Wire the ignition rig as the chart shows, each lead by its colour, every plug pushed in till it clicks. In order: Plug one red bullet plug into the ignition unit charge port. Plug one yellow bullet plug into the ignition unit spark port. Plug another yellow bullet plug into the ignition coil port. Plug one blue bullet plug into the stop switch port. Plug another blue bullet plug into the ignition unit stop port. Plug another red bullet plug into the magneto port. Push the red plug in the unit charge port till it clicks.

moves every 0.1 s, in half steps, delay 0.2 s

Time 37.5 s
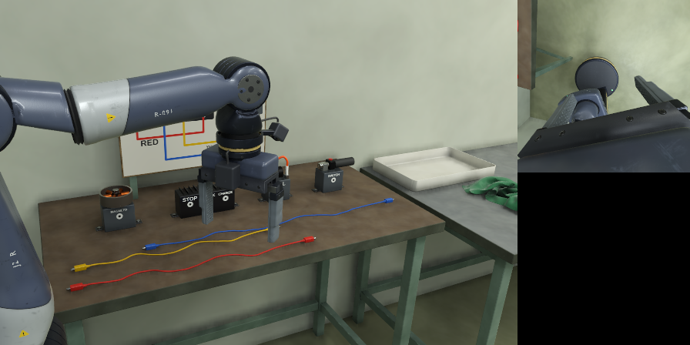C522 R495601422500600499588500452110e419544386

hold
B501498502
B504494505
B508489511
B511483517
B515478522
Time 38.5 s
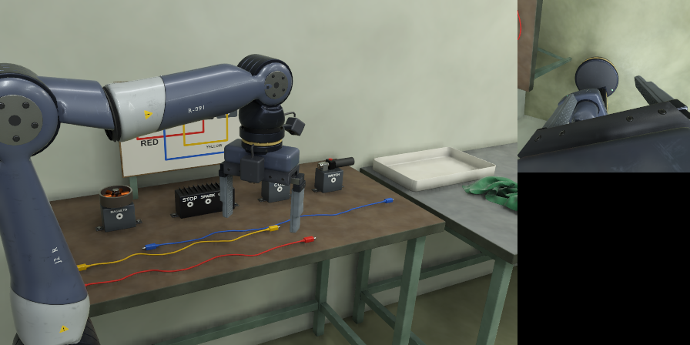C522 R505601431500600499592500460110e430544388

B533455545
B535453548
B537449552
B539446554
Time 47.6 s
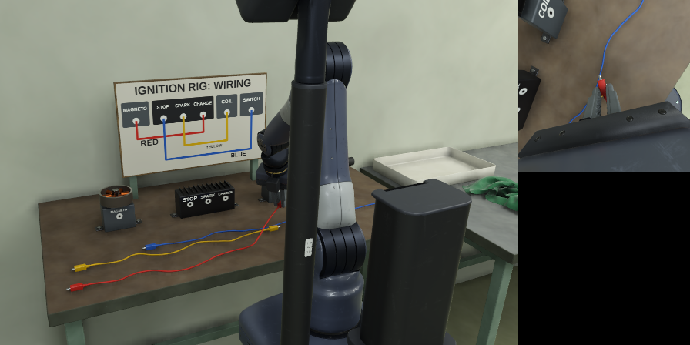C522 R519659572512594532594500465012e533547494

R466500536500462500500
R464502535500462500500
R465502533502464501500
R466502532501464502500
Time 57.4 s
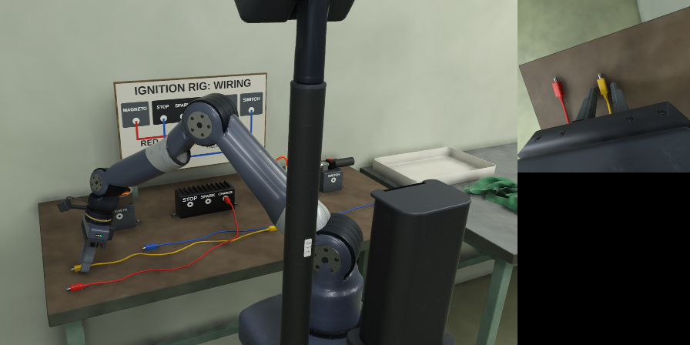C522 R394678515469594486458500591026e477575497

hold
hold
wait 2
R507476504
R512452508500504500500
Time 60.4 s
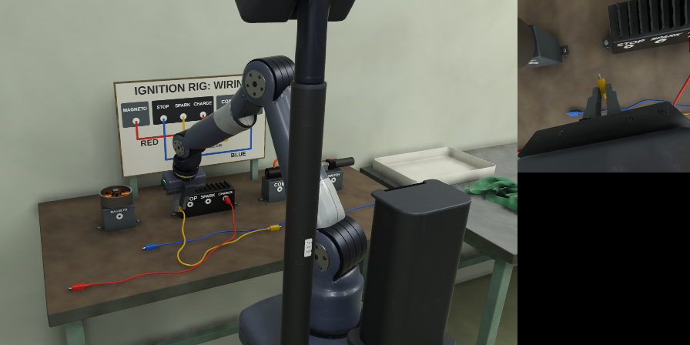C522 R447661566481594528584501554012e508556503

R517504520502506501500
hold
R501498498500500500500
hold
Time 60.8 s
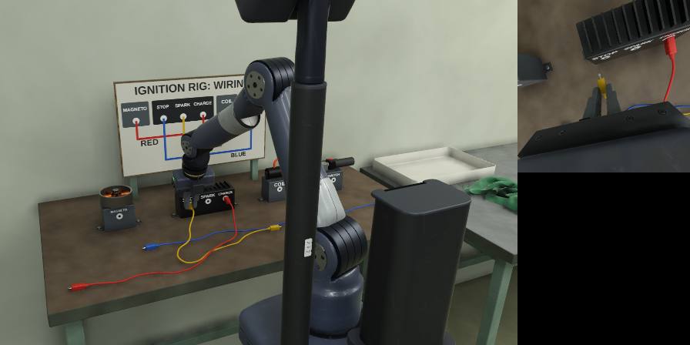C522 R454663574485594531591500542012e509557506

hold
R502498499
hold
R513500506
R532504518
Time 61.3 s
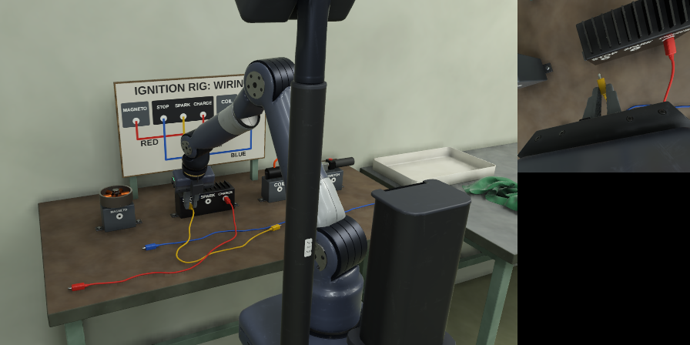C522 R454663574485594531591500542012e509557506

R548506529
R555510533
R552514534
R545518532
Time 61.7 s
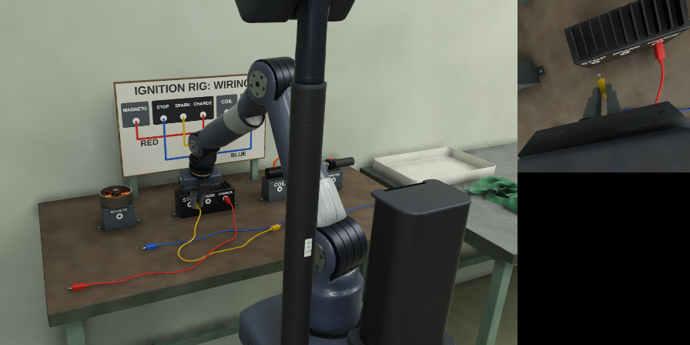C522 R460664578485594531591500542012e511557508

R529516529
R510508528
R501502525
R496500520
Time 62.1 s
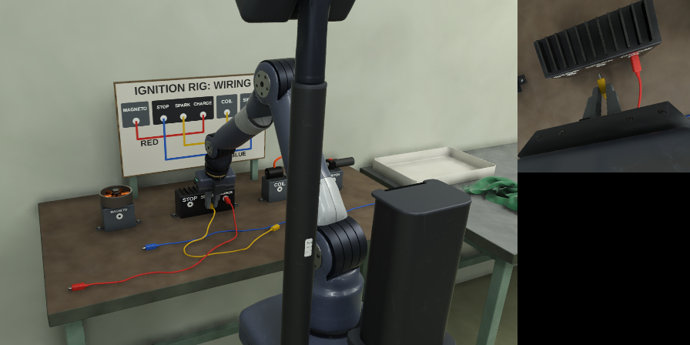C522 R469668585485594531591501542012e513558513

R494498515
R492498521
R491500522
R491500522
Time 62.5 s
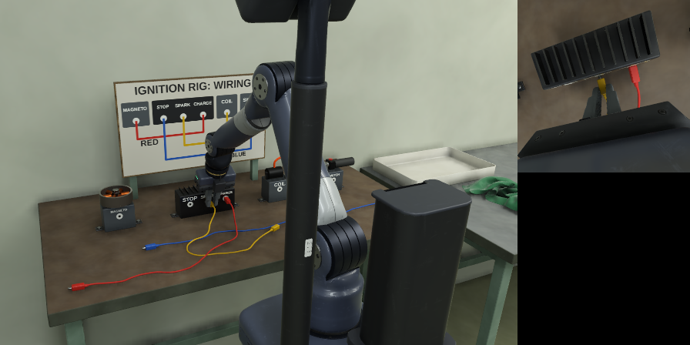C522 R468668589486594530591500542012e512560515

R495498517
hold
R495498517506500502500
hold
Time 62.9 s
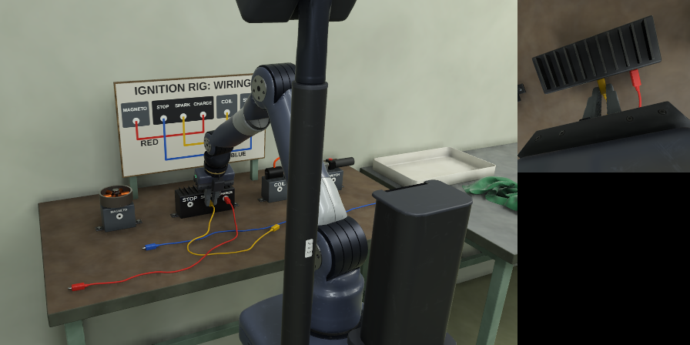C522 R467668590486595529591500542012e512562517

hold
R498498508
R502498499
R503498497
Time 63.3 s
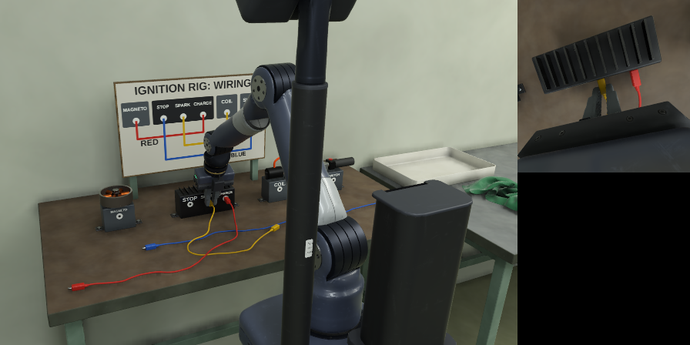C522 R467668590486595529591500542012e512562517

hold
hold
R502498499500500500516
hold
hold
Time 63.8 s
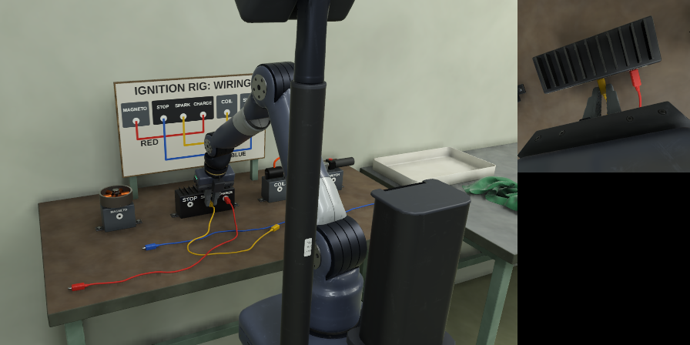C522 R467669590486594531591500542012e512561516

hold
hold
hold
hold
hold
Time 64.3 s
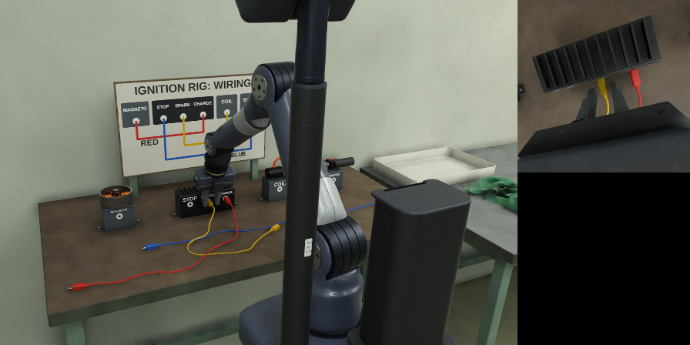C522 R467669590486594531591500542028e512561516

hold
hold
hold
R501498498
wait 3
R508482486
R517464472500502500500
R528458460500512500500
R541464454500524500500
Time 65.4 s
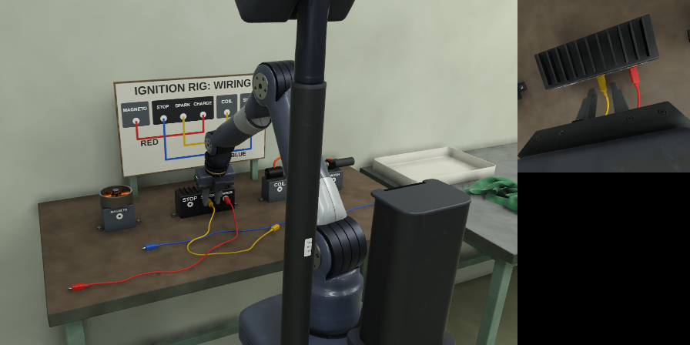C522 R468666588486594531591500542028e513560514

R548476458500532500500
R550488465500536500500
R550494471500536500500
R553494476500538500500
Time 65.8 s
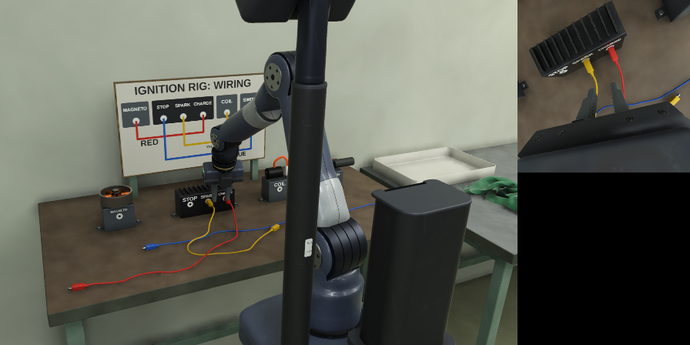C522 R477660579492594533597500524028e519553505

R555496483498538499500
R556498485498538499500
R557498490500538500500
R559500492500538500500
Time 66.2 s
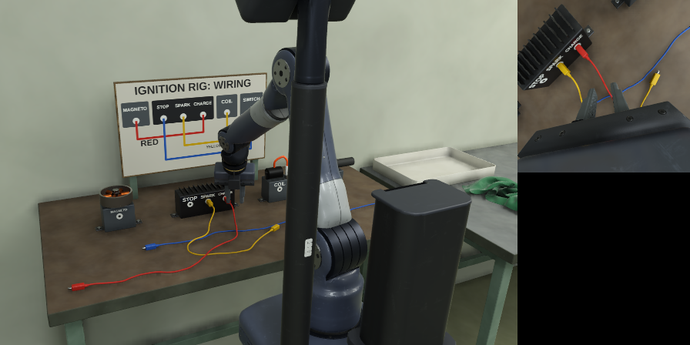C522 R488659574501594534600500496028e523550500

R557502492500536500500
R557504492500538500500
R553508491500536500500
R550514492498534499500
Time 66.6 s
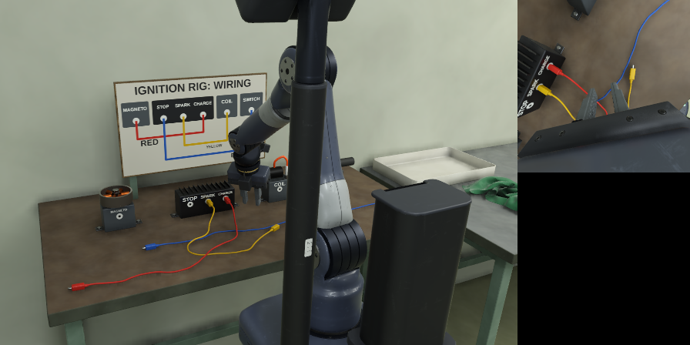C522 R501659573510594533595501468028e526549498

R547520491499532498500
R542524492501530498500
R536526490500522500500
R529526492500512500500
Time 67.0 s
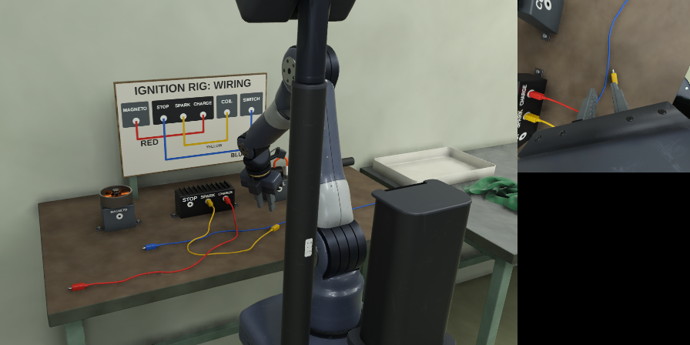C522 R511663571519594528583500445028e527549499

R516516494500506500500
R505504497
hold
hold
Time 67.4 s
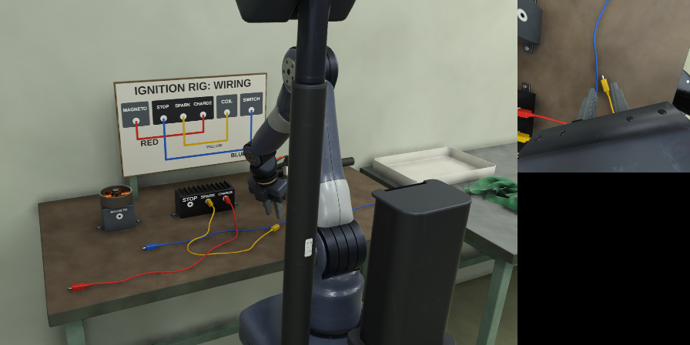C522 R516667570521594527578500438028e527550501

R500514500
R500530500
R501536498500498500500
R501536498
R500530500
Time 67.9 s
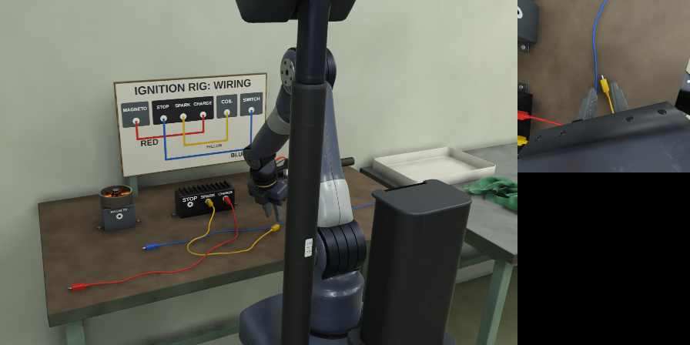C522 R516670570521594527578500438028e526551504

R500522500
R500512500
hold
hold
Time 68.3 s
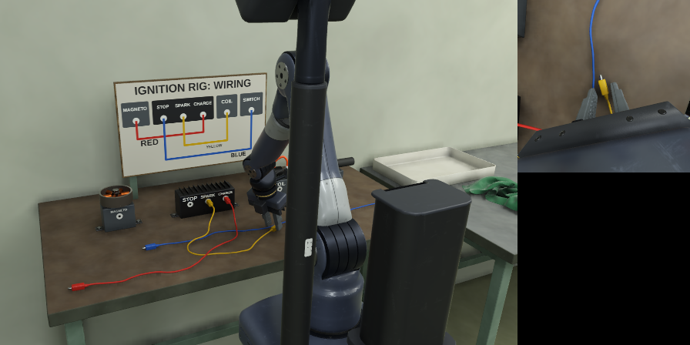C522 R516677570521594527579500438028e524553508

R502498499500500500472
hold
hold
hold
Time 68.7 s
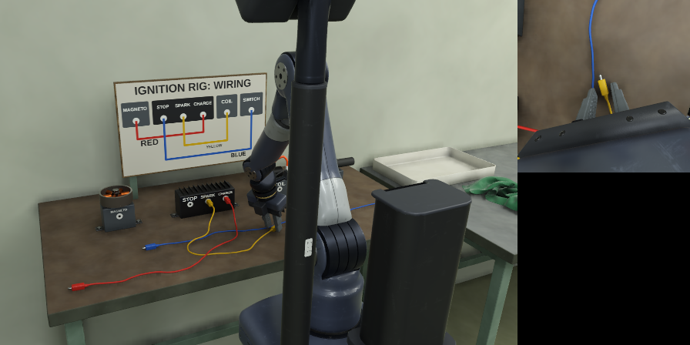C522 R516678569521594527579500438025e524553509

hold
hold
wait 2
R499478504500498500500
R499458510500496500500
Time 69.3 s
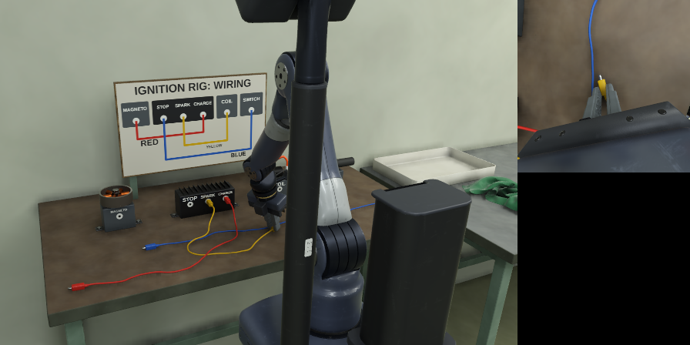C522 R516677569521594527579500438012e524553509

R499452512500484500500
R500456513500472500500
R499460516502466501500
R499466518502466501500
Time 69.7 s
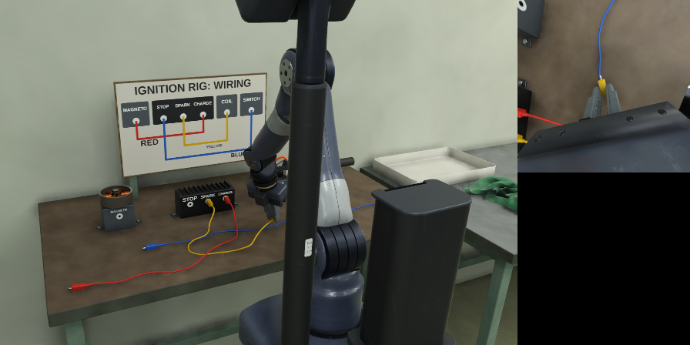C522 R515669572519594529584500446012e526551504

R498468522501464498500
R496472526501466498500
R495478532500464500500
R494486534500464500500
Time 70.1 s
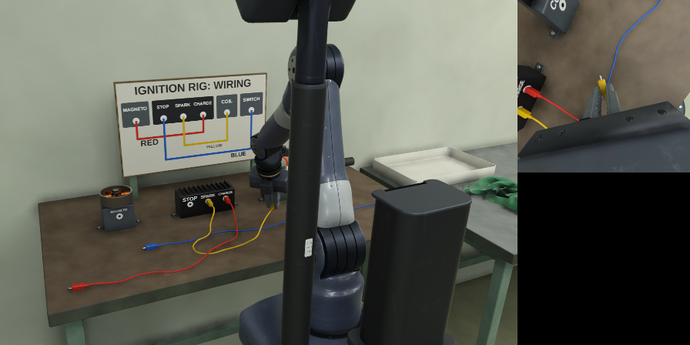C522 R515662576511594533595500470012e530549499

R494494536500466500500
R493498538502466501500
R493500538502464501500
R494502536500464500500
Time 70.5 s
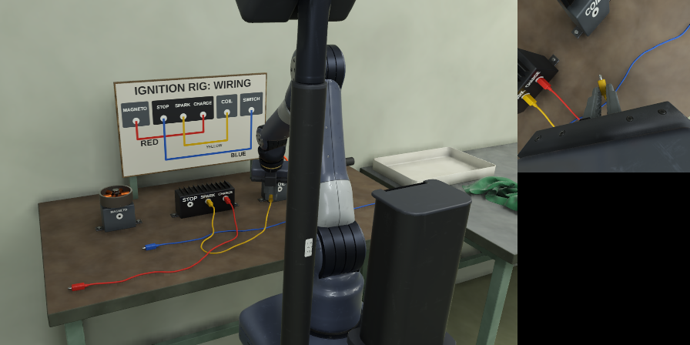C522 R513660584502594534600500495012e531549501

R496504536500466500500
R496504534500468500500
R497506532500468500500
R495508532502470501500
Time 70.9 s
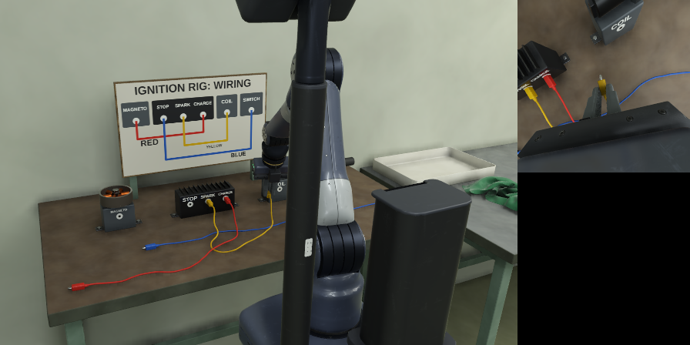C522 R512661592493594533598500522012e532552508

R497510530502478501500
R498510527500486500500
R500506515
R501500504
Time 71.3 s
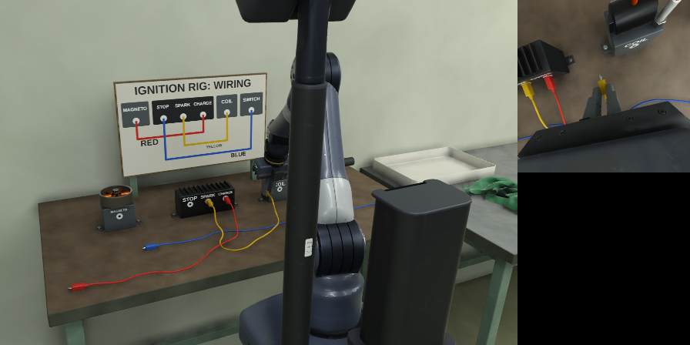C522 R511663599486594532592500540012e532555514

hold
hold
R522502509
R544506519
R555510527
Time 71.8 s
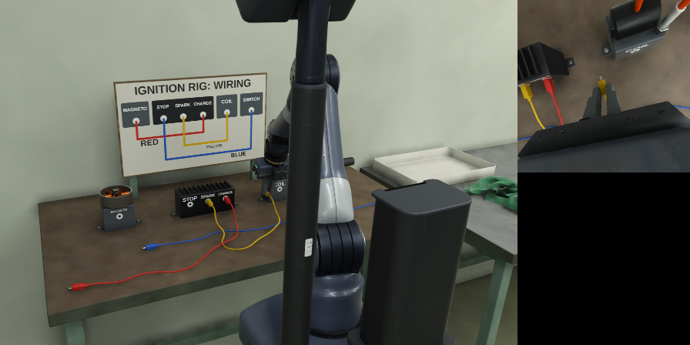C522 R510663600486594531591500542012e532556516

R554512530
R547516531501500498500
R535518529
R519512528
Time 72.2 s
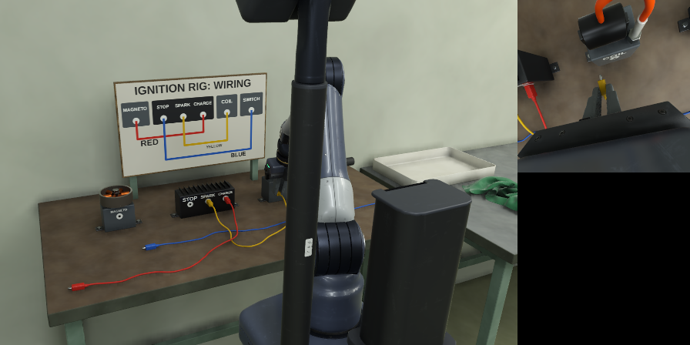C522 R521665606485594531591500542012e536558521

R503504526
R496500522
R493498517
R494498515
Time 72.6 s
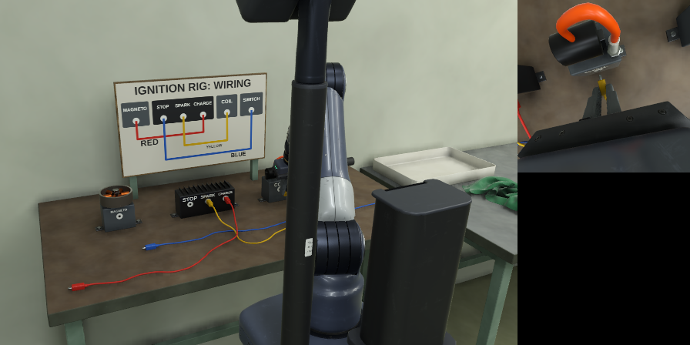C522 R525668613486594531591500542012e538562526

R492500519502500501500
R492500519
R492500519
hold
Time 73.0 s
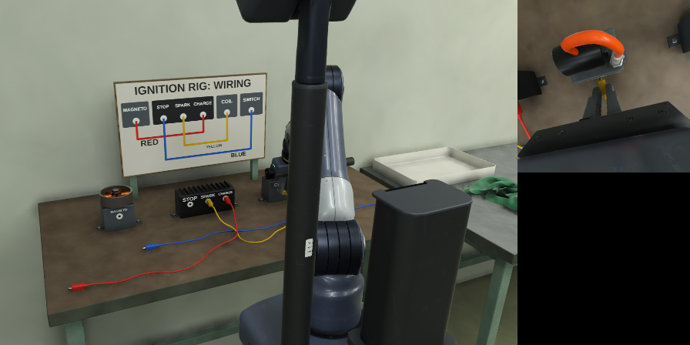C522 R524668615486594530591500542012e537564529

hold
R499500504
R502500499
R503500497
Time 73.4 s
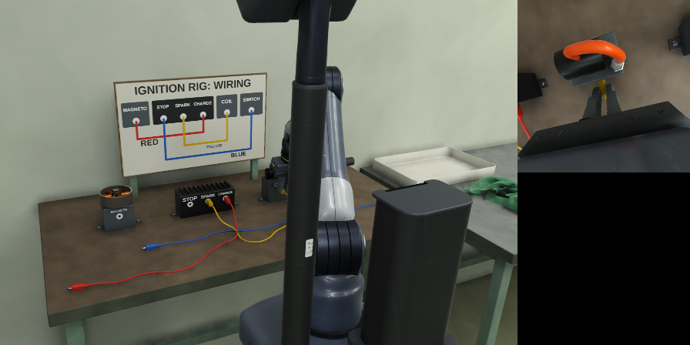C522 R524668616486594530591500542012e537564529

hold
hold
R501498498500500500516
hold
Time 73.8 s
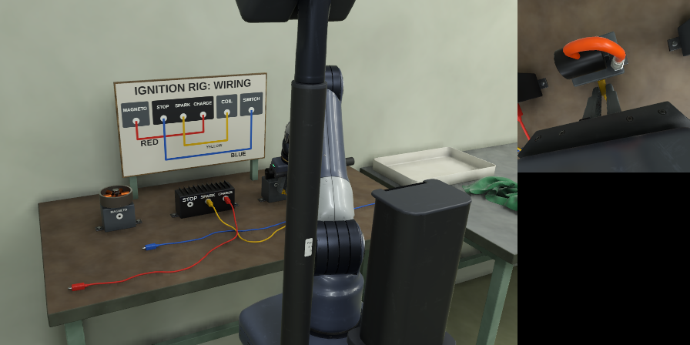C522 R524668616486594531591500542012e537564529

hold
hold
hold
hold
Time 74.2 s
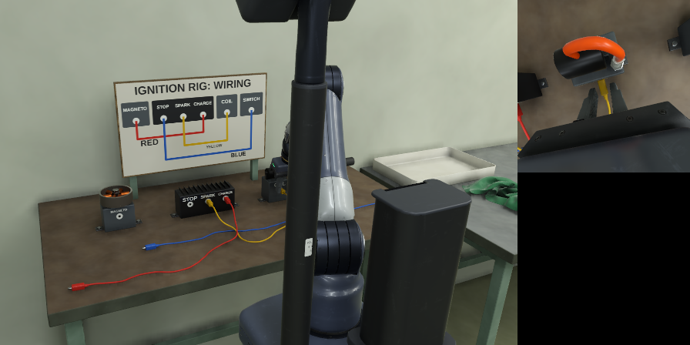C522 R524668616486594531591500542028e537564528

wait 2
R508480486
R517462472500502500500
R537458461500512500500
R556466458500524500500
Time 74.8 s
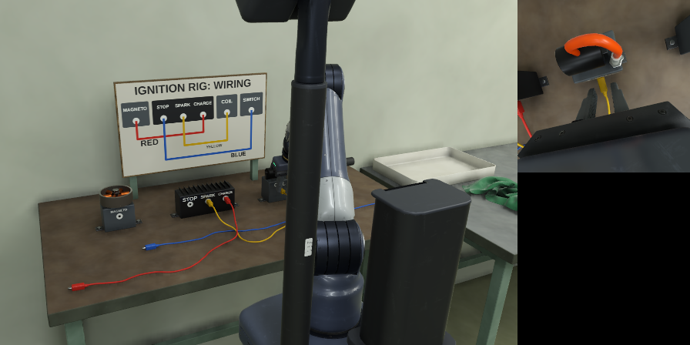C522 R525665614486594531591500542028e537563527

R567478470500532500500
R572488482500536500500
R573496494498538499500
R572498505498538499500
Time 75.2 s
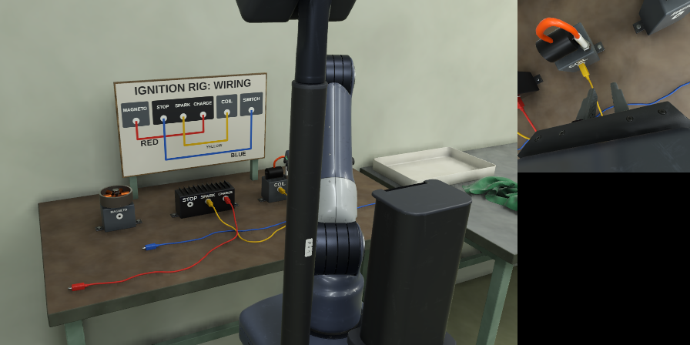C522 R537659607492594534597500524028e541556518

R572498511500540500500
R571498515500538500500
R571500515500538500500
R573500515500538500500
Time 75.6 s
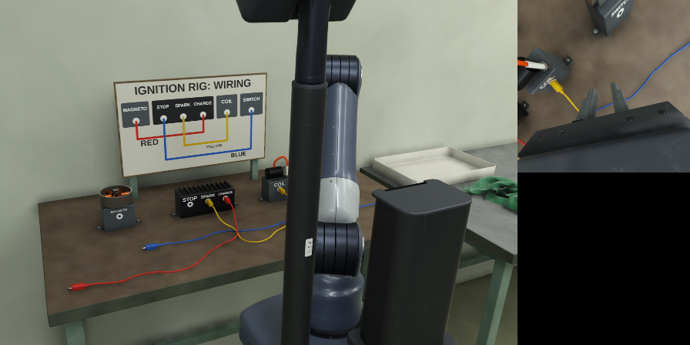C522 R553659608502594534600500494028e545556518

R573498515500538500500
R573498515500538500500
R571498515501538498500
R573500515501540498500
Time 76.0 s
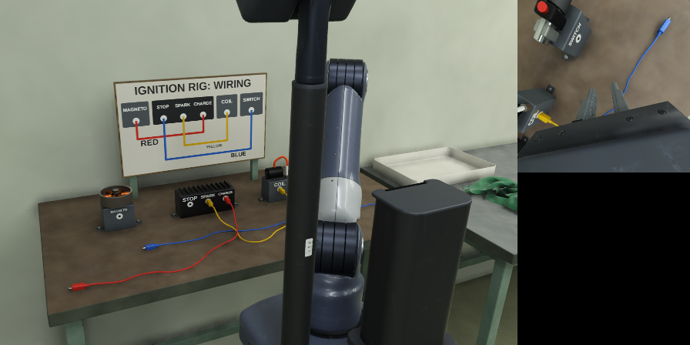C522 R569659612511594532594500466028e549559521

R570500517500538500500
R573500515500538500500
R571498515500538500500
R573498515500538500500
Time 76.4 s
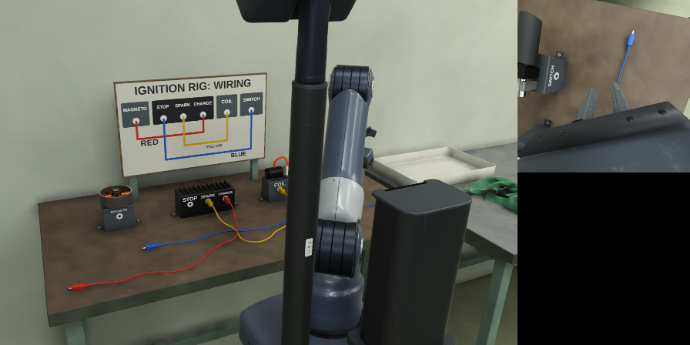C522 R585659616520594527580500440028e554563527

R567504514500536500500
R565512513501536498500
R561520512501534498500
R555526510500530500500
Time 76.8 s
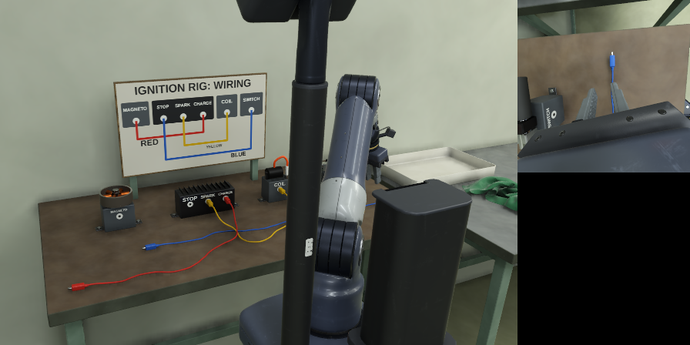C522 R600660619527594520560500420028e560570532

R544528507500522500500
R532528503501514498500
R516516501
hold
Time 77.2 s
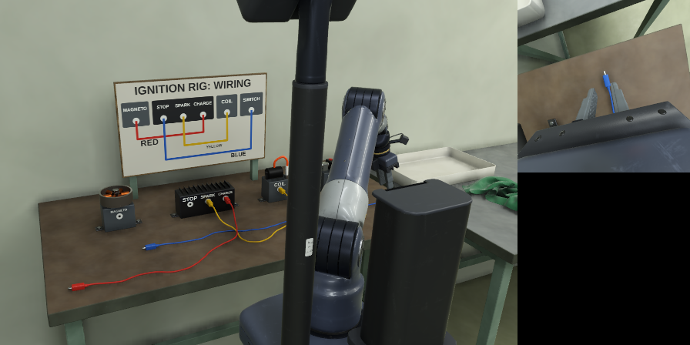C522 R611666621531594514542500409028e565578539

hold
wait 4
R498498499
hold
hold
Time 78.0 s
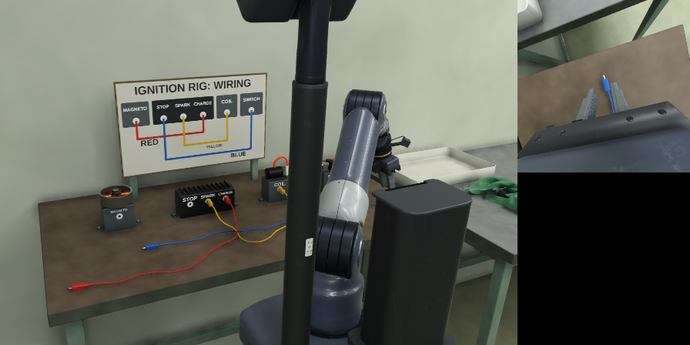C522 R613667622531594514541500409028e566580540

R499498498
R499500498
R499514496
R500530494
R502538494
R501536496
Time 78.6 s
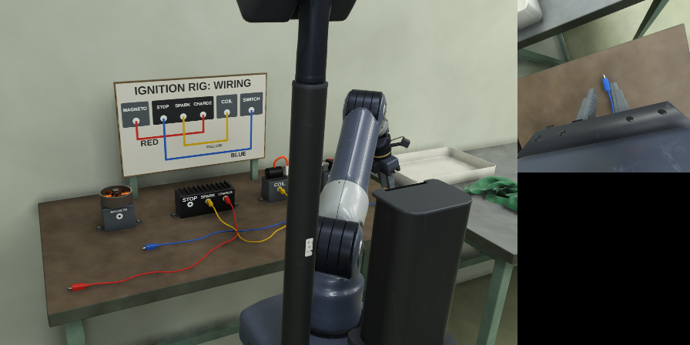C522 R612668622531594514541500409028e566580540

R499532496
R499524498
R501512498
R501502498
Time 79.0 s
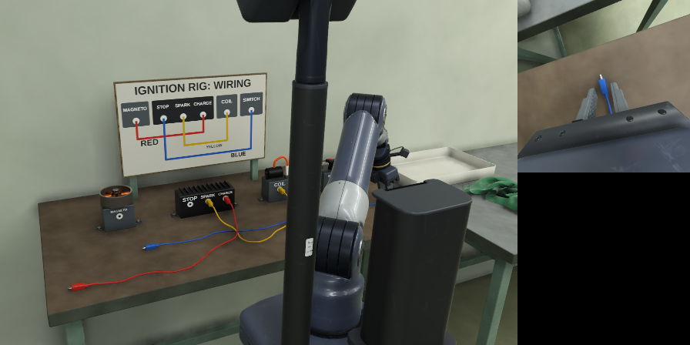C522 R612676621531594514541500409028e567583542

hold
R499498498500500500472
hold
hold
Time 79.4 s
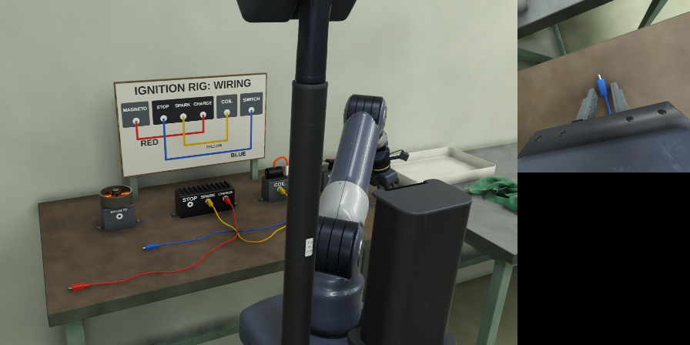C522 R613678621531594514541500409028e567584542

hold
hold
hold
hold
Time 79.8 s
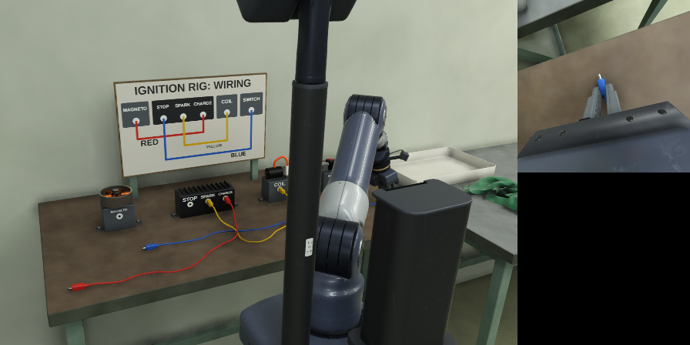C522 R612678621531594514541500409012e567584542

hold
R496476501502498501500
R491456503502494501500
R489452503500482500500
R489460501500470500500
R489466501500464500500
